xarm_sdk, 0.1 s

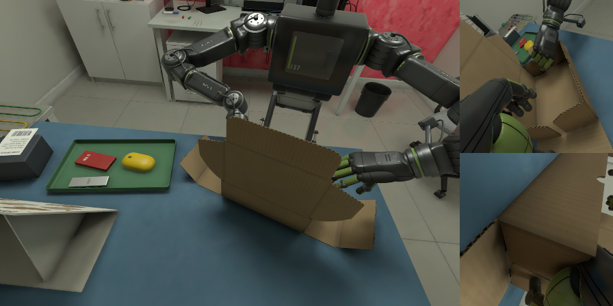R 542 -134 841, 85 -24 -47, 22 97 -10, 0, tips 18 37 107, 19 51 108, 6 45 62, -10 43 56, -22 42 50. L 536 143 928, 2 -18 -98, -4 98 -19, 75, tips 15 -6 125, 21 -103 125, 4 -88 125, -12 -85 121, -28 -86 110. Base. Camera 932 -33 1367, -66 -19 -73, -32 95 4
right.set_servo_cartesian([542.4, -134.5, 841.5, -167.9, 61.4, 178.1])
right.set_gripper_position(0)
right.move_thumb(18.2, 37.3, 107.1)
right.move_index(19.4, 50.7, 108.4)
right.move_middle(6.5, 45.0, 62.5)
right.move_ring(-10.4, 42.9, 55.6)
right.move_little(-22.0, 41.8, 50.5)
left.set_servo_cartesian([535.5, 142.9, 928.4, -169.3, 0.7, -177.3])
left.set_gripper_position(660)
left.move_thumb(15.1, -5.9, 124.5)
left.move_index(21.3, -103.4, 125.0)
left.move_middle(4.1, -87.6, 125.3)
left.move_ring(-12.0, -85.0, 121.2)
left.move_little(-27.6, -85.9, 109.7)
base.move(0.0, 0.0, 0.0)

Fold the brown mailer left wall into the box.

right.set_servo_cartesian([542.9, -135.8, 836.1, -166.8, 62.2, 178.9])
right.move_thumb(20.1, 59.3, 91.9)
right.move_index(24.2, 29.6, 88.3)
right.move_middle(6.5, 44.9, 62.7)
right.move_ring(-10.7, 42.3, 56.0)
right.move_little(-21.6, 41.8, 50.5)
left.set_servo_cartesian([544.3, 183.1, 915.4, -161.9, 2.0, -180.2])
left.set_gripper_position(580)
left.move_thumb(15.1, -12.4, 124.5)
left.move_index(21.5, -104.1, 125.3)
left.move_middle(4.1, -82.6, 125.3)
left.move_ring(-13.0, -80.2, 121.2)
left.move_little(-27.6, -82.9, 109.6)
base.move(-0.1, 0.0, 0.0)
